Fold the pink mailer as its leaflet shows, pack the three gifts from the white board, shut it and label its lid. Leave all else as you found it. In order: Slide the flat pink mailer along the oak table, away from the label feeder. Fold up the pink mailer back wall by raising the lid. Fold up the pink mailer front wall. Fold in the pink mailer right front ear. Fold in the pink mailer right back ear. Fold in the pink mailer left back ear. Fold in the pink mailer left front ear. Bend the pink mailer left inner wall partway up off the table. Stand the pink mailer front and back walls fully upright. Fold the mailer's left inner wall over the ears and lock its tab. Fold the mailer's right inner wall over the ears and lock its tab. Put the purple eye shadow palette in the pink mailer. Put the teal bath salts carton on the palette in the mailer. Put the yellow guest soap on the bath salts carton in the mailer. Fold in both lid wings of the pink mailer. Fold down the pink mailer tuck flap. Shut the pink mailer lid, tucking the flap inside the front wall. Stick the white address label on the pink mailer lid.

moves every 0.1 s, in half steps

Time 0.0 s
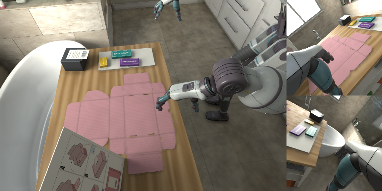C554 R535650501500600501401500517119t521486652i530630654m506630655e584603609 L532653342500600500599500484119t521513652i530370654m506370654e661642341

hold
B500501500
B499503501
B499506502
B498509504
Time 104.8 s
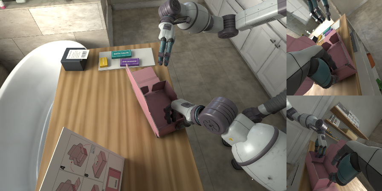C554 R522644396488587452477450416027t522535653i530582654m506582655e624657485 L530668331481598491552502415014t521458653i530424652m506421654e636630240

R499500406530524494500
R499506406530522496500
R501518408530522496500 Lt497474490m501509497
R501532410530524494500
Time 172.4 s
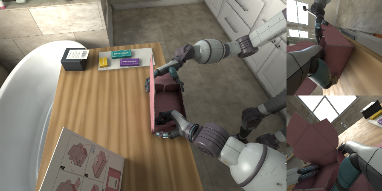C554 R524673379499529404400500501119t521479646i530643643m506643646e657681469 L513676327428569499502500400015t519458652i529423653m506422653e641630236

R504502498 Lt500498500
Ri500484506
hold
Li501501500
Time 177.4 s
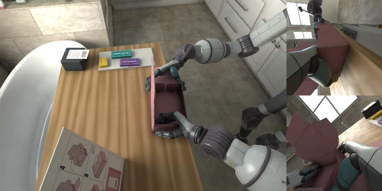C554 R526673379500529404400499500119t524475645i530644641m506646642e657681469 L513676327418558498504502400005t521453652i530429653m506428653e646635236

Rt500504502
Rt499505501i500500501
Rt498505501i500501500
Rt497505501
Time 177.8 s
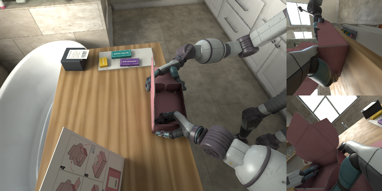C554 R526673379500529404400500500119t523475645i529646641m506648643e657681469 L513676327418558498504502400005t521453652i530429653m506428653e646635236

Rt493505501i500500499
R493504514t495505501i500500499
R499500546
R502494574502498500500t501497499i500506497m500497502
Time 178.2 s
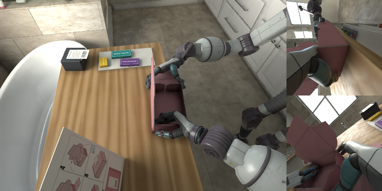C554 R527672384500529404400500500119t518479645i529647640m506648643e658680471 L513676327418557497505502400005t521453652i530429653m506428653e647636237

R501490582506494504500t503494498i500507497m500495504
R500486570510490509500t503493498
R503484554515486513500m500496504
R508478537517482515500t501498499m500495503
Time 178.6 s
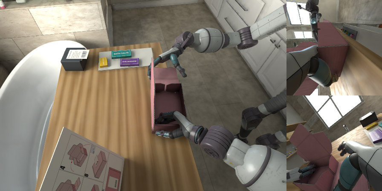C554 R529668398504537407401493492119t521472643i530654637m506642648e659675482 L513676327418558497505502400005t521453652i530429653m506428653e646635236

R513470525519480517500m500495504
R515466513519480517500m500494504
R514462501519480517500t500499500m500495503
R511462485519480517500m500494503
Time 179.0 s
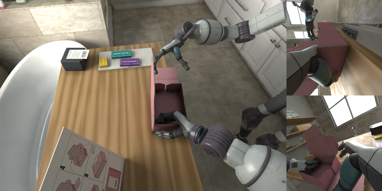C554 R533661401511549414404482477119t521471642i530654637m506636652e655670490 L513676327418558497505502400005t521453652i530429653m506428653e646635236

R506462472519480517500m500494503
R500466462519480517500m500495502
R496470458519480517500m500495501
R492474456519480515500m500495500
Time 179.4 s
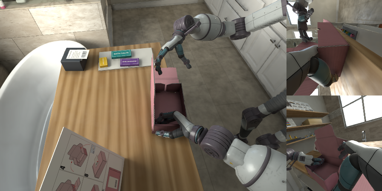C554 R535654394515562423411474462119t521470643i530654637m506629654e647665492 L513676327418558497505502400005t521453652i530429653m506428653e646635236

R491474453519482517500m500495500
R489478449519482517500m500494500
R489482447519482517500m500494500
R485486447519480517500m500494500
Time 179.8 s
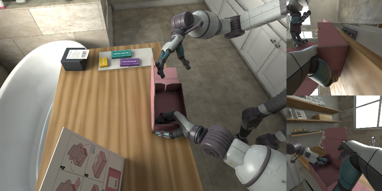C554 R534649385516574434421470447119t521470643i530654637m506622654e636661490 L513676327418558497505502400005t521453652i530429653m506428653e646635236

R485490447519480517500m500494500
R483494445519482517500m500494500
R485498445519482517500m500494500
R483500445519482517500m500495500
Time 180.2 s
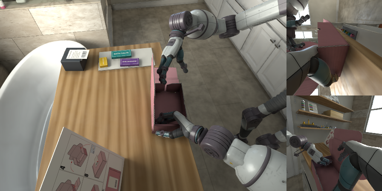C554 R532648376515584447433469433119t521470643i530654637m506615654e624657485 L513676327418558497504502400005t521453652i530429653m506428653e646635236

R483502445519482517500m500495500
R483504445519482517500m500495500
R483504445519480517500m500495500
R481504445519480517500m500495500
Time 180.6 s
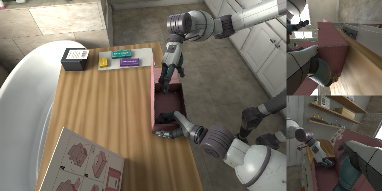C554 R530648366510591460447471420119t521470643i530654637m506609654e614653478 L513676327418558497504502400005t521453652i530429653m506428653e646635236

R483504445519482517500m500495500
R483506445519482517500m500495500
R483506445519482517500m500495500
R483506445519482517500m500495500
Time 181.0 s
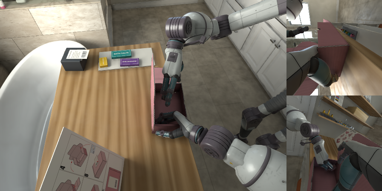C554 R527648356503596474461477411119t521470643i530654637m506603654e604648470 L513676327418558497504502400005t521453652i530429653m506428653e646635236

R483506445519482519500m500495500
R483508445519480519500m499495500
R483510445519480517500m499495500
R481514445519482515500m500495500
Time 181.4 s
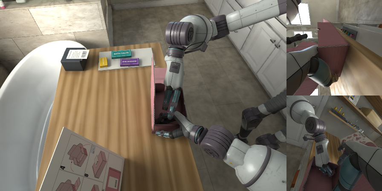C554 R525649346493599487476485404119t521470643i530654637m505597654e596643461 L513676327418558497504502400005t521453652i530429653m506428653e646635236

R481518441517484515500m500495500
R478526435513488513500m500495500
R472534422m500495500
R472534430m500495500
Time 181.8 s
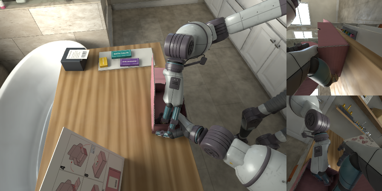C554 R521653333486599493484491402119t521470643i530654637m506591654e590640449 L513676327418558497504502400005t521453652i530429653m506428653e646635236

R480522459m500496500
Rm500495500
Rm500496500
Rt500498499m500496500
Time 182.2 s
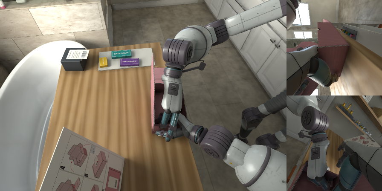C554 R520654330486599493484491402119t521470642i530654637m506585654e590640445 L513676327418558497504502400005t521453652i530429653m506428653e646635236

Rt500497498m500495500
Rt500497498
Rt500496498m500496500
Rt500497498m500495500
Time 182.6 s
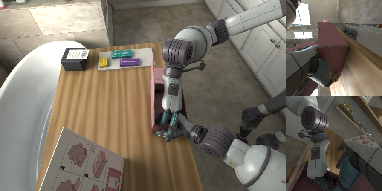C554 R520654330486599493484491402119t521466640i530654637m506580654e590640445 L513676327418558498504502400005t521453652i530429653m506428653e646635236

R492508498
R488510497m500495500
R486512495t500499499m500495500
Rm500495500
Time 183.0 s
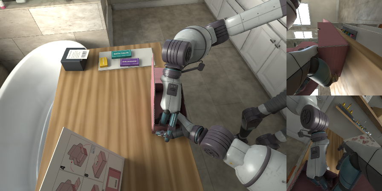C554 R519655330486599493484491402119t521464638i530654637m506574654e590640445 L513676327418558498504502400005t521453652i530429653m506428653e646635236

Rm500495500
Rm500495500
Rm500495500
Rm500495500
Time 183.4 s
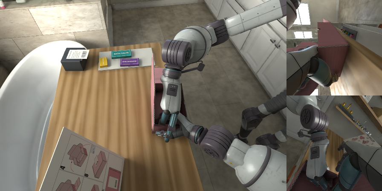C554 R519655330486599493484491402119t521463638i530654637m506568654e590640445 L513676327418558498504502400005t521453652i530429653m506428653e646635236

Ri500499501m500498500
Rt500510506i500492504m500497498
Rt500501501i500498501m500499500
Rt500503502i500497503m500498500
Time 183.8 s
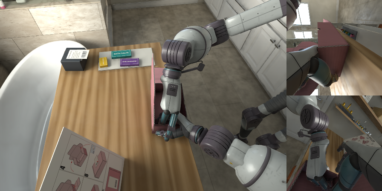C554 R519655330486599493484491402119t521468641i529649639m506565654e590640445 L513676327418558498504502400005t521453652i530429653m506428653e646635236

Rt500501500i500499502m500499501
Ri500497503
Ri500495504
Ri500495504
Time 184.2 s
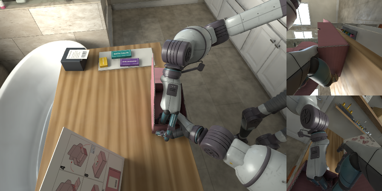C554 R519655330486599493484491402116t522469641i529646643m506565654e590640445 L513676327418558498504502400005t521453652i530429653m506428653e646635236

Rt500499500i500495504
Rt500499500i501495504
Rt500494497i501495504
Ri500494504
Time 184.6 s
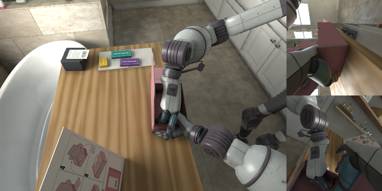C554 R519655330486599493484491402116t522466640i530640648m506564654e590640445 L513676327418558498504502400005t521453652i530429653m506428653e646635236

Ri500493504
Ri500493504
Ri500494503
Ri500494503
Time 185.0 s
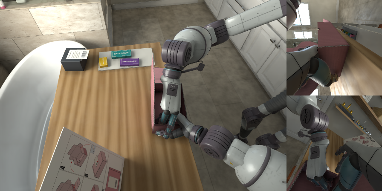C554 R519655330486599493484491402115t522463639i530632652m506564654e590640445 L513676327418558498504502400005t521453652i530429653m506428653e646635236

Ri500494502
hold
Ri500497501
Ri500497501
Ri500494500
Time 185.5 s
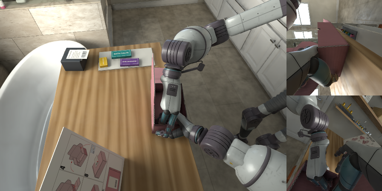C554 R519655330486599493484491402112t522463639i530627654m506564654e590640445 L513676327418558498504502400005t521453652i530429653m506428653e646635236

Ri500494500
Ri500496500
Ri500495500
Ri500494500
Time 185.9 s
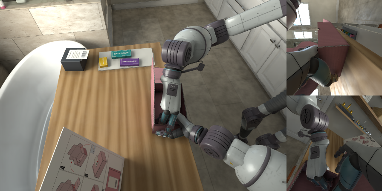C554 R519655330486599493484491402108t522463639i530620655m506564654e590640445 L513676327418558498504502400005t521453652i530429653m506428653e646635236

hold
Ri500495500
Ri500494500
hold
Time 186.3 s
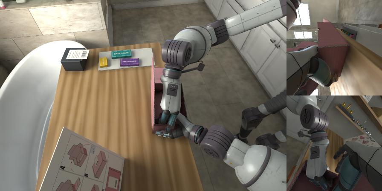C554 R519655330486599493484491402104t522463639i530611654m506564654e590640445 L513676327418558498504502400005t521453652i530429653m506428653e646635236

Ri500495500
Ri500495500
Ri500494500
Ri500495500
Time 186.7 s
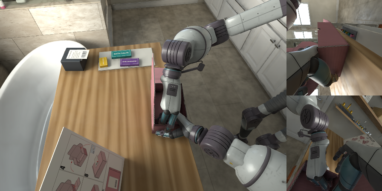C554 R519655330486599493484491402101t522463639i530605654m506564654e590640445 L513676327418558498504502400005t521453652i530429653m506427653e646635236

Ri500495500
Ri500495500
Ri500495500
Ri500495500
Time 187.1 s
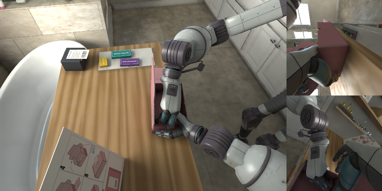C554 R519655330486599493484491402098t522463639i530599654m506564654e590640445 L513676327418558498504502400005t521453652i530429653m506427653e646635236

Ri500495500
Ri500495500
Ri500495500
Ri500495500
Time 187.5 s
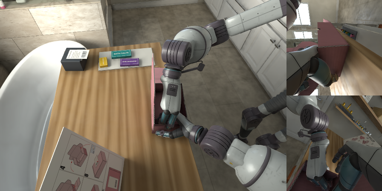C554 R519655330486599493484491402095t522463639i529593654m506564654e590640445 L513676327418558498504502400005t521453652i530429653m506427653e646635236

Ri500495500
Ri500498501
Rt500504503i500508502m500509502
Rt503511508i500524503m499522505
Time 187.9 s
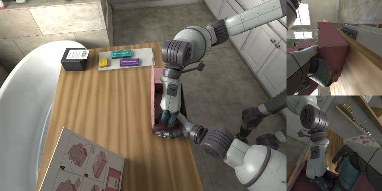C554 R519655330486599493484491402096t522465640i529594656m506569655e590640445 L513676327418558498504502400005t521453652i530429653m506427653e646635236

Rt494518511i500531500m499547504
Rt499517509i500527497m500556498
Rt503514506i500517496
Rt503507503i500510497
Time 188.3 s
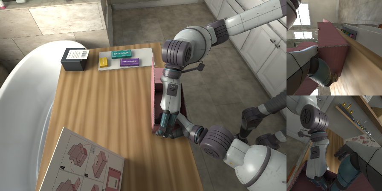C554 R519655330486599493484491402119t522485651i530627654m505626655e590640445 L513676327418558498504502400005t521453652i530429653m506427653e646635236

Rm501508498
hold
Rt499501500
Ri500497501m500499500
Rt500504501i500491501m500495500
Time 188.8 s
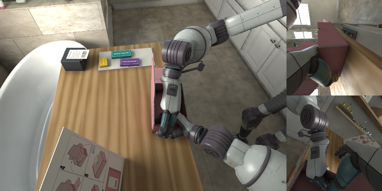C554 R519655330486599493484491402119t521487652i530630653m506630654e590640445 L513676327418558498504502400005t521453652i530429653m506427653e646635236

Rt500507501
Rt500510501i500493500m500495500
Rt500508501i500495500m500495500
Rt500506500i500494500m500495500
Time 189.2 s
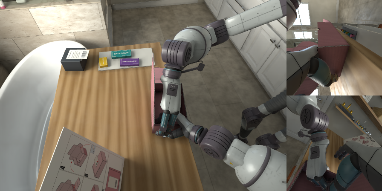C554 R519655330486599493484491402105t522496653i529619654m506624654e590640445 L513676327418558498504502400005t521453652i530429653m506427653e646635236

Rt500506500i500494500m500495500
Ri500494500m500495500
Rt500506500i500494500m500495500
Rt500506500i500494500m500495500
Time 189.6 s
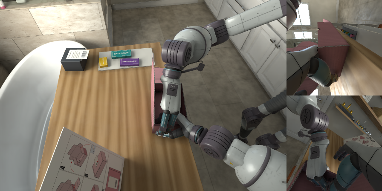C554 R519655330486599493484491402092t522502653i529611654m506618654e590640445 L513676327418558498504502400005t521453652i530429653m506427653e646635236

Rt500506500i500494500m500495500
Rt500505500i500494500m500495500
Rt500505500i500494500m500495500
Rt500505500i501494500m500495500
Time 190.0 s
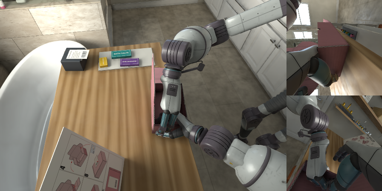C554 R519655330486599493484491402079t522508653i529604654m506612654e590640445 L513676327418558498504502400005t521453652i530429653m506427653e646635236

Rt500505500i501495500m499495500
Rt500505500i500495500m499495500
Rt500505500i500495500m500495500
Ri500495500m500495500
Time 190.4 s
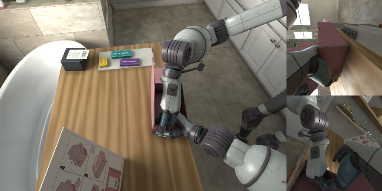C554 R519655330486599493484491402067t522514653i530598654m506606654e590640445 L513676327418558498504502400005t521453652i530429653m506427653e646635236

Rt500504500i500495500m500495500
Rt500504500i500495500m500495500
Rt500504500i500496500m500495500
Rt500504500i500496500m500495500
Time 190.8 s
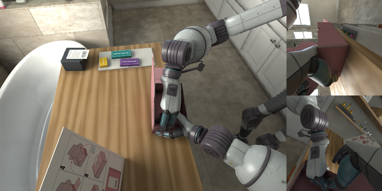C554 R519655330486599493484491402057t522519653i530592654m506600654e590640445 L513676327418558498504502400005t521453652i530429653m506427653e646635236

Rt500504500i500496500m500495500
Rt500504500i500496500m500495500
Rt500504500i500496500m500495500
Rt500504500i500496500m500495500
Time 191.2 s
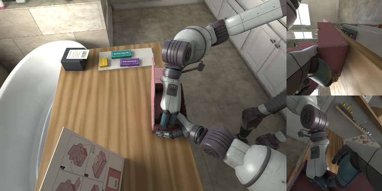C554 R519655330486599493484491402047t522523653i530587654m506594654e590640445 L513676327418558498504502400005t521453652i530429653m506427653e646635236

Rt500504500i500496500m500495500
Rt500504500i500496500m500495500
Rt500504500i500496500m500495500
Rt500504500i500496500m500495500
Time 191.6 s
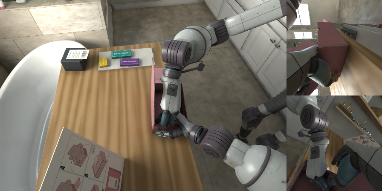C554 R519655330486599493484491402037t522528653i530582654m506587654e590640445 L513676327418558498504502400005t521453652i530429653m506427653e646635236

Rt500504500i500496500m500495500
Rt499504500i500496500m500495500
Rt499504500i500496500m500495500
Rt500504500i500496500m500495500
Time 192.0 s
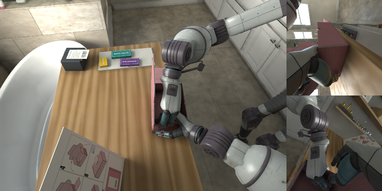C554 R519655330486599493484491402027t521532653i530578654m506581654e590640445 L513676327418558498504502400005t521453652i530429653m506427653e646635236

Rt500505500i500496500m500495500
Rt500505500i500496500m500495500
Rt500505500i500496500m500495500
Rt500505500i500496500m500495500
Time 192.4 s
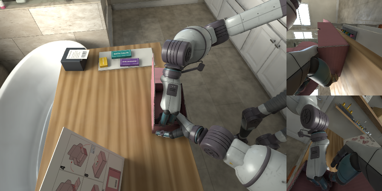C554 R519655330486599493484491402016t521538653i530573654m506575655e590640445 L513676327418558498504502400005t521453652i530429653m506427653e646635236

Rt500505500i500495500m500495500
Rt500505500i500495500m500495500
Rt500505500i500495500m500495500
Rt500505500i500495500m500495500
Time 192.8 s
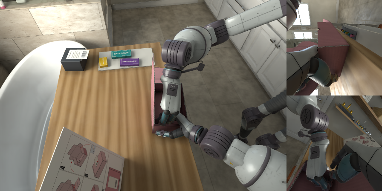C554 R519655330486599493484491402005t522543653i530567655m506569655e590640445 L513676327418558498504502400005t521453652i530429653m506427653e646635236

Rt500505500i500497500m500495500
Rt500505500
Rt500505500
Rt500504499i500497499m500498499
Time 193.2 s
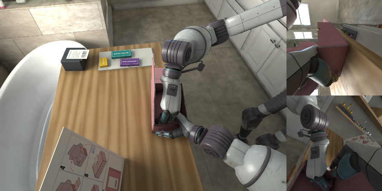C554 R519655330486599493484491402000t522548654i530565655m506565655e590640445 L513676327418558498504502400005t521453652i530429653m506427653e646635236

Rt501514495i499490496m500495498
R490508499t501512496i500491497m500496498
R490512503t500505498i500496498m500499499
R488514505t501501499i500498499m500502500
